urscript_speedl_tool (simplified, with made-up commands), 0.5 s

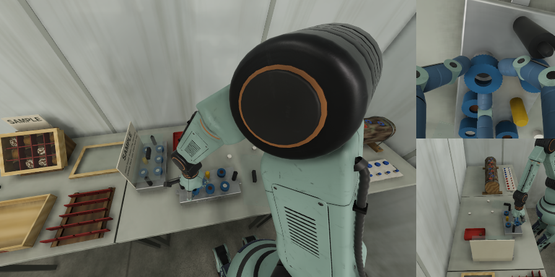R -61 617 249, 1 100 -1, 17 0 99, 36, tips 0 -26 146, 20 12 145, -25 13 146. Base. Camera 1519, 0 75 66, 100 0 0

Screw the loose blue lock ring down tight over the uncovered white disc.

speedl(in_tool([-0.003, 0.000, 0.023, 0.00, 0.00, 0.65]), a=5)
rq_move(218)
set_thumb([-0.002, 0.000, 0.000])
set_index([0.005, 0.000, 0.002])
set_middle([0.000, 0.000, 0.000])
set_base([0.000, 0.000, 0.000])
